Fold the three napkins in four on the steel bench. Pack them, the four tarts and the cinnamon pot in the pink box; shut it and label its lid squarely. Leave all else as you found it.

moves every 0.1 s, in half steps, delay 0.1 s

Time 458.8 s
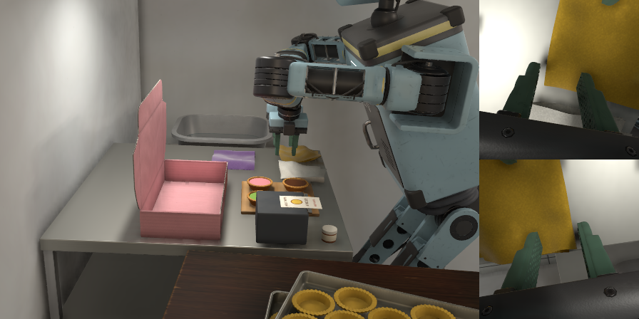C521 R536641660500598481400500500039e560576743 L535641640500598519600500500040e516565558

R500520500 L502518502
R500516500 L500514502
R500510500 L500510500
R498512500 L498510500
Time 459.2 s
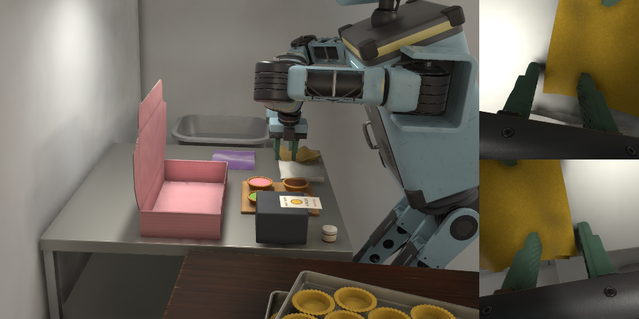C521 R536644660500598481400500500039e560577742 L536644641500598519600500500040e517567558

R498514500 L498510500
R500512500500500502497 L498510500500498500497
R500512500500500502500
R498512500500500502496 L498510500500500502496
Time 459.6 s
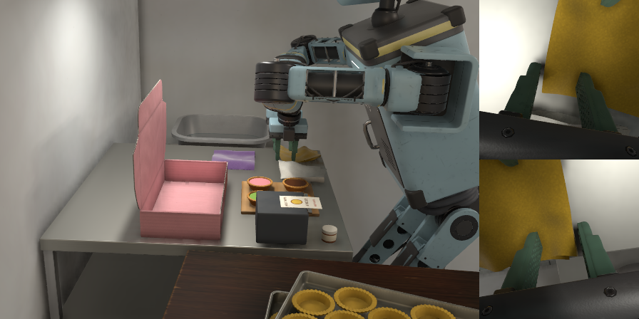C521 R536644660501598481400501499036e560577742 L536644641501598520600499500037e517567558

hold
L496510499
hold
L496510499498500500497
